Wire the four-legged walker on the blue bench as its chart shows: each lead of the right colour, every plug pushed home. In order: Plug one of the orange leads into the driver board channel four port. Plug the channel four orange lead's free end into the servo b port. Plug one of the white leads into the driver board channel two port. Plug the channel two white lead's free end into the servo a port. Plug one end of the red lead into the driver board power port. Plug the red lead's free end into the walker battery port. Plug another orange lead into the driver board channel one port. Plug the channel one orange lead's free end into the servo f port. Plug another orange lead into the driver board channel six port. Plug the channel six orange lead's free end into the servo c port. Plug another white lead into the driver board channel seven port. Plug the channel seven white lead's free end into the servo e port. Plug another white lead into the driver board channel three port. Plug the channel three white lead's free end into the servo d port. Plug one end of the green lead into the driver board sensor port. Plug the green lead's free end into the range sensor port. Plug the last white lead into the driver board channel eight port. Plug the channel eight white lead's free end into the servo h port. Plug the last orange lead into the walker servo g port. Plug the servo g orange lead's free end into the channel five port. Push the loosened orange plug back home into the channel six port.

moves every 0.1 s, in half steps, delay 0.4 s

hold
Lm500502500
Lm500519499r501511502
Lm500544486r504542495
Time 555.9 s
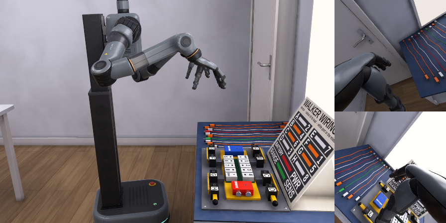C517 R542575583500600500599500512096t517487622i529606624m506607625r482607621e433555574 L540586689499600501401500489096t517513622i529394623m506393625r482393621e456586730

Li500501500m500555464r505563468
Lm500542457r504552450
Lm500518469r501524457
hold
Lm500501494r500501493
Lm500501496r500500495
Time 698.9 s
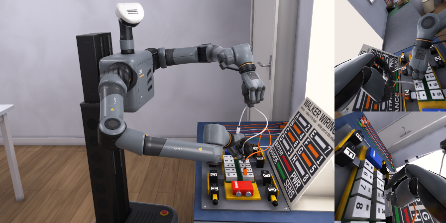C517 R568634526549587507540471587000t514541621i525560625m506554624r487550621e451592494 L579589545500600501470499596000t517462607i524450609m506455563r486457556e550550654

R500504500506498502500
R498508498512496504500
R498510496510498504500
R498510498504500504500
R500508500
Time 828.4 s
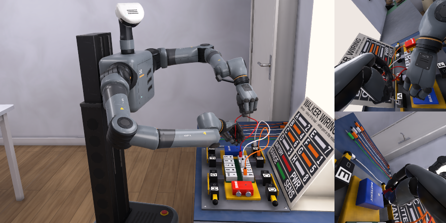C517 R569633563555583510540464584000t517541622i525561625m506548622r487550621e459591495 L578605563500600499470501595000t516462607i524451609m506455563r486457556e550552673

R508500500499498522500
R506500502497500522500
R504502500497500516500
hold
R500504500500500502500
R500506500
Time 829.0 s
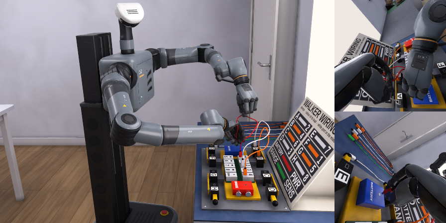C517 R569634563546588509542469585000t517541622i525561625m506548622r487550621e464588494 L578605563500600499470501595000t516462607i524451609m506455563r486457556e550552673

R500506500
R500508500
hold
hold
hold
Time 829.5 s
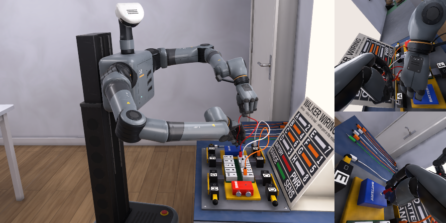C517 R570635563539592508545474585000t517541622i525561625m506548622r487550621e468586494 L578605563500600499470501595000t516462607i524451609m506455563r486457556e550552673

R498504500
R500506500
R500506500t507524489i498474488
hold
hold
hold
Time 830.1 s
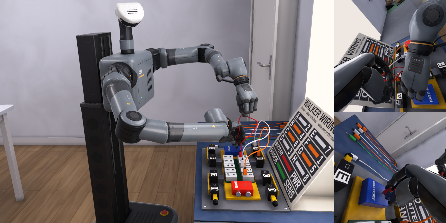C517 R570636563539592508545474586000t517541622i525561625m506548622r487550621e467587494 L578605563500600499470501595000t516462607i524451609m506455563r486457556e550552673

R498508500
R498512500
R498518498
R498520498
R498522498
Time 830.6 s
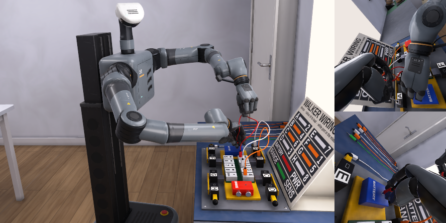C517 R570636563540592508545473585000t517541622i525561625m506548622r487550621e467587495 L578605563500600499470501595000t516462607i524451609m506455563r486457556e550552673

R498524498
R498526498
R498528498
R498526498t507523490i498473487
R498526496t505527486i498479491
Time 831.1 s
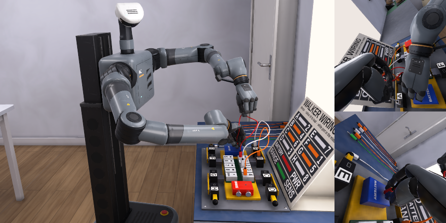C517 R570637563540591508544473585000t517541622i525561625m506548622r487550621e467588495 L578605563500600499470501595000t516462607i524451609m506455563r486457556e550552673

R498528496
hold
R500528498
R500528498
hold
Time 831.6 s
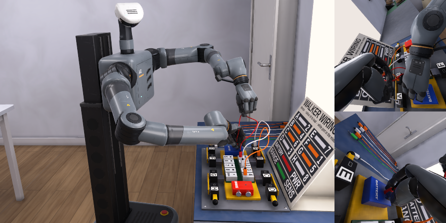C517 R570638563540591508544473585000t516542622i525561625m506548622r487550621e467589495 L578605563500600499470501595000t516462607i524451609m506455563r486457556e550552673

hold
R498518498t503513495i499488496m500497498 Lt502491495i499508493m500500501r500501501
R498508498t501500500i500499500m500499500 Lt502498498i500499497m500501505r500502504
R498506498t500499500i500501500m500501500r500501500 Lt501506500i501489500m500500506r500501505
R498506498t500498500i500501500m500502500r500502500 Lt501510501i501486501m500501508r500502507
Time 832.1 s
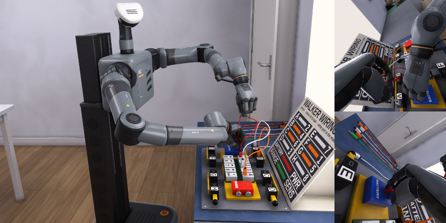C517 R570639563541591508544473585000t515544621i525563626m506550623r487550621e467589495 L578605563500600499470501595000t516462607i524451609m506455563r486457556e550552673

Rt500498500i500501500m500502500r500503500 Lt501511501i501486501m500501507r500501507
R498502500t500496500i500501499m500503500r500504500 L500496500t500506500i500494500
R492488502t500487502i501506499m500512501r499511500 L504476506t500502500
R484472503t501479502i501510498r499515500 L506452512i500501500e496470510
R474452503t501484502i501508499m500513501r499511500 L509430520500502500500t500499500
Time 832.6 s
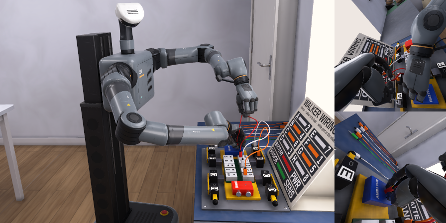C517 R570639563540592508544474586000t515543621i525566626m506552623r487551621e467588495 L578605563500600499470501595004t517468607i525439609m506456571r487459563e550552673

R466440499t501492501i500501499m500513500r499509500 L509424532502504500500
R458434490i500496500m500511500 L506452562502510500500
R449432480 L505488588500518500500
R443434474m500499500 L504516600500520500500
R443434472i500499500m500496500 L500532600500522500500e473510575
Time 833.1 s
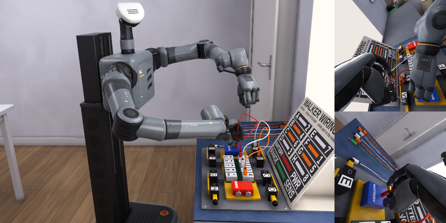C517 R566631563539592508545474585030t516524623i526575624m506567625r486566621e465584493 L580594566500600499471501596008t517471607i526436609m506457574r487460567e549547676

R445436470m500495500 L495548590502522500500
R447440470 L495560584502522502500
R453448474 L495570578502522502500
R461456479 L495576572502522500500
R469462483500498500500 L494580564500518500500
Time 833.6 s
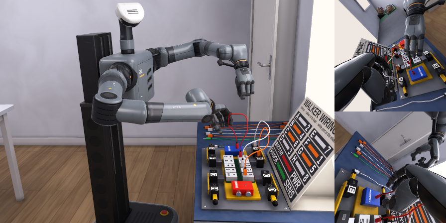C517 R551613557539592508545474585031t516524623i526571624m506572624r485570621e451568487 L581594590501600499488501599008t517471607i525436609m506457574r487460567e544547694

R476472489 L496584556500514502500
R488488494 L498590550502510502500e489524516
L500594544502508500500e490522512
L503596536
R500500498 L503594530
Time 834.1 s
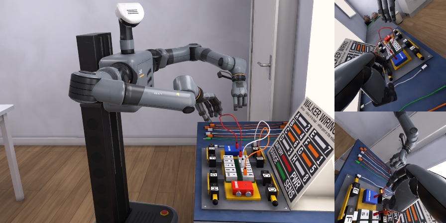C517 R540600550539592508545474586030t516523623i526571624m506570624r485570621e435550488 L579614610500600500507500600008t517471607i525436609m506457575r487460567e537554707

L501584524
L501570520
L501556516
L500540512
L500522506
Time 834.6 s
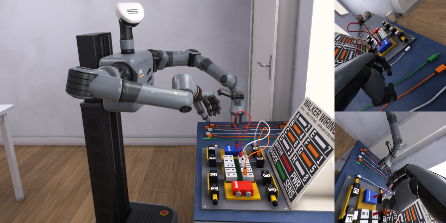C517 R539599550539592508545473586030t516523623i526571624m506570624r485570621e433547489 L579640621500600500512500599008t517471607i525436609m506457575r487460567e534562710

hold
hold
hold
hold
hold
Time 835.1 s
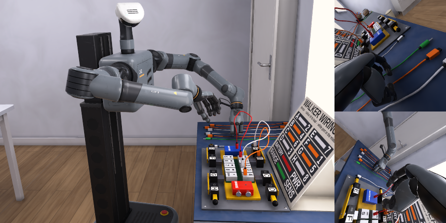C517 R539599550539592508545474586030t516523623i526571624m506570624r485570621e433547489 L579652624500600500512500599008t517471607i525436609m506457575r487460567e534569710

L498500502t500501500
L496504502t500498499i500503499r500500499
L496506500498500500500t500499500i500501500r500501500
L498506500t500497499i500503499r500500499
L500508500t500500501i500499501r500500501e504498496
L500508500
L500506500i500499501
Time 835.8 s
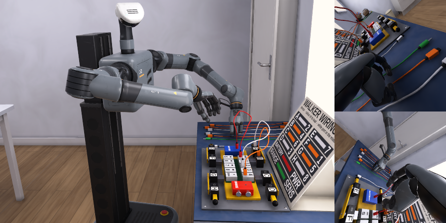C517 R539599550539592508545474586030t516523623i526571624m506570624r485570621e433547489 L579652624500600500512500599007t517470607i525438608m506457575r487460566e533569710

L500506500
hold
hold
Lt500497500i500503500
Lt500495500i500505500
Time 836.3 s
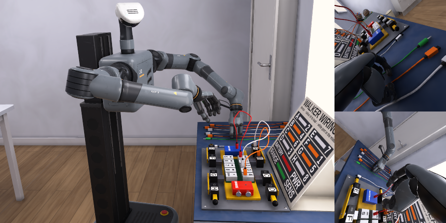C517 R539599550539592508545474586030t516523623i526571624m506570624r485570621e433547489 L579654624500600500512500599006t517470608i525437609m506457575r487460567e534569710

Li500505500
L500502500t500497500i500505500
Lt500498500i500505500
L500504502t500498500i500505500
Lt500497500i500505500
L500502500t500497500i500505499
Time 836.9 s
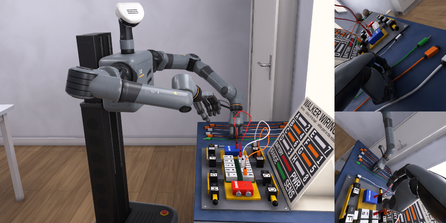C517 R539599550539592508545474586030t516523623i526571624m506570624r485570621e433547489 L579654624500600500512500599000t518465608i525442609m506457575r487460567e534569710

Lt500497500i500505499
Lt500496500
Lt500501500i500502499
Lt500496498i500504497m500500499r500500499
Lt501492496i500508495m500500497r500500497
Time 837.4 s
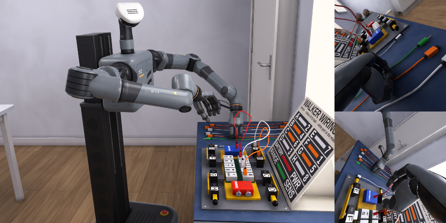C517 R539599550539592508545474586030t516523623i526571624m506570624r485570621e433547489 L579654624500600500512500599000t518462607i524449609m506457575r487460567e534569710

Lt501489495i499510493
Lm500500497r500500497
Lm500500497r500500497
Lm500500497r500500497
Lm500500497r500500497
Lm500500497r500500497
L500498500m500500497
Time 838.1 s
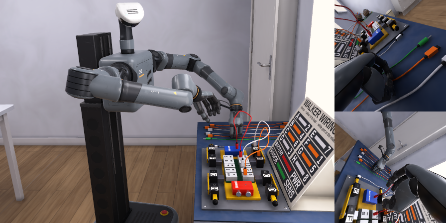C517 R539599550539592508545474586030t516523623i526571624m506570624r485570621e433547489 L579654624500600500512500599000t518462607i524450609m506457571r487460564e534569710

R502498504498500500500 L500474500m500500497r500499497
R502496508496498498500 L502446500500498500500
R500496510494498498500 L508422500500494500500m500499498
R500496510494498498500 L512410500500488500500r500499499
R502494510494498498500 L514406499500486500500m500499499
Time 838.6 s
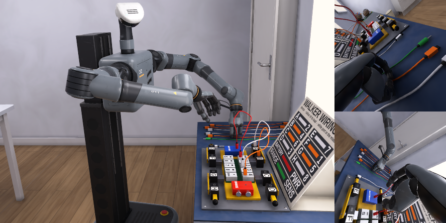C517 R539599550539592508545474586030t516523623i526571624m506570624r485570621e433547489 L579654624500600500512500599000t518462607i524450609m506456567r487460559e534569710

R503494514494498496500 L516406499500486500500r500499499e496454508
R503494516494498496500 L522406497500486500500e496456504
R503492516492498498500 L526408497500486502500t501489494e498462500
R503492518490496498500 L536412497500486502500e504472494
R505492520490496496500 L546416498500486500500
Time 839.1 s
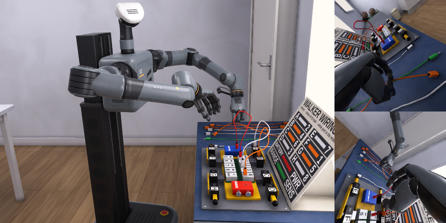C517 R539598552540591504543477588030t516524623i526571624m506570624r485570621e436546488 L581633624500600500504500600000t518462608i524450609m506455564r487458557e531560714

R505492520490496496500 L558424496500484500500
R503490520490496496500 L568432493500484500500
R505490520490496494500 L576442493502486500500
R505492522490496494500 L580452493500486500500
R503490524488496496500 L580456493500486500500e534494449
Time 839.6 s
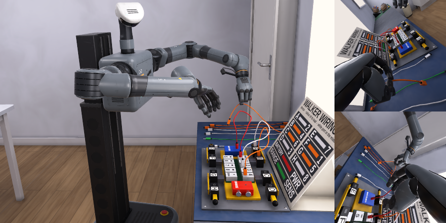C517 R541596557543590497540484590030t516524623i526571624m506570624r485570621e440548487 L590608623500600500490500600000t518462608i524450609m506455564r486457556e532550713

R503490524488496496500 L576460495500488500500e530488447
R505490522488496496500 L562468496500490498500
R505490522488496496500 L546474496500492498500
R505488522490496494500 L524468497
R503490524490496494500 L506456498
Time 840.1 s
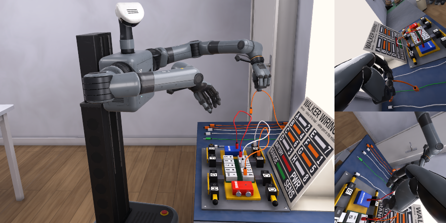C517 R542594562547588489536492593030t516524623i526571624m506570624r485570621e447551487 L611593622499600500476500597000t518462608i524450609m506455564r486457556e540549702

R501492524488496496500 L494436496
R503490524488496496500 L488416490
R505490522488496496500 L479410485
R507490522488496494500 L473410479502500500500e496458488
R511490524490496494500 L467410475e494458488
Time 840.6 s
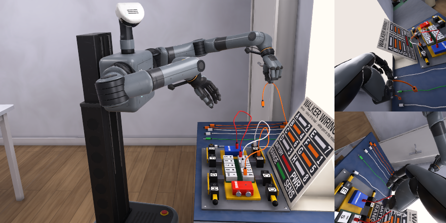C517 R544591568551584482532501595030t516524623i526571624m506570624r485570621e457554487 L621583621499600500471500596000t518462608i524450609m506455564r486457556e544546693

R513492526490496496500 L461410471e494462488
R519494525490496496500 L453412464e493462486
R525496523490496496500 L446414458e489460486
R529498519492498496500 L440422454
R529500515 L434432450
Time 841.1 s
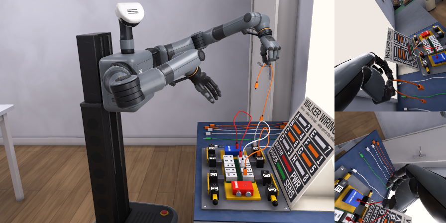C517 R546588574556579474529511595030t516524623i526571624m506570624r485570621e469556489 L615559616500600500471500596000t518462608i524450609m506455564r486457556e543536690

R526502511 L432452447
R526502509 L432472447
R526502507498498500500 L432488449
R524504505 L432496451
R520504505500500500500 L438498452e496488494
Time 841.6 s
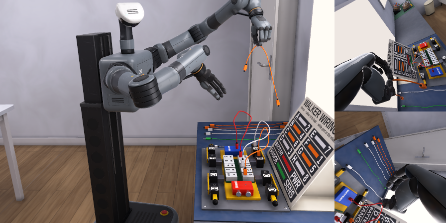C517 R553587580559575469527518595030t516524623i526571624m506570624r485570621e482557494 L600537604500600501471499596000t518462608i524450609m506455564r486457556e541526687

R518502505 L444500456e496486492
R516502503 L451500462
R514502503 L457500470
R512500504 L465500475
R510500504 L471500479
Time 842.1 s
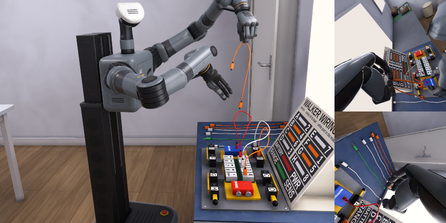C517 R559588582559575469526519595030t516524623i526571624m506570624r485570621e487559497 L583533591500600501470499596000t518462608i524450609m506455564r486457556e540523685

R506502502 L477500483
L486498489
L492498494
hold
hold
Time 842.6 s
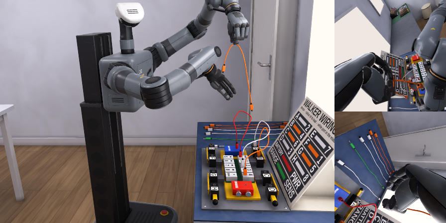C517 R564589583559575469526518595030t516524623i526571624m506570624r485570621e490560499 L571533582500600501470499596000t518462608i524450609m506455564r486457556e539521683

hold
hold
hold
L500500500
hold
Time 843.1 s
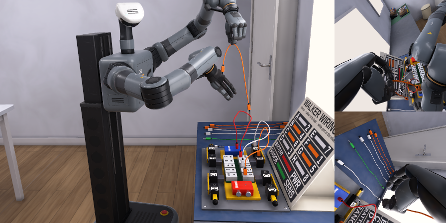C517 R564589583559575469526518595030t516524623i526571624m506570624r485570621e490560499 L569533580500600501470499596000t518462608i524450609m506455564r486457556e540520682

hold
hold
hold
hold
hold
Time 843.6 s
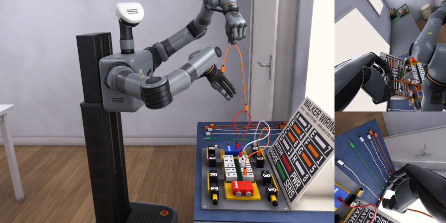C517 R564589583559575469526518595030t516524623i526571624m506570624r485570621e490560499 L569533580500600501470499596000t518462608i524450609m506455564r486457556e540520682

hold
hold
hold
hold
hold
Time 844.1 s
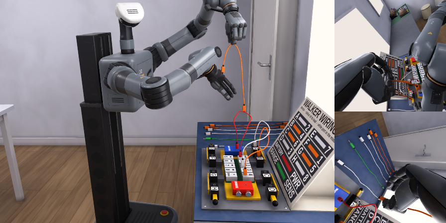C517 R564589583559575469526518595030t516524623i526571624m506570624r485570621e490560499 L569533580500600501470499596000t518462608i524450609m506455564r486457556e540520682

hold
hold
hold
hold
hold
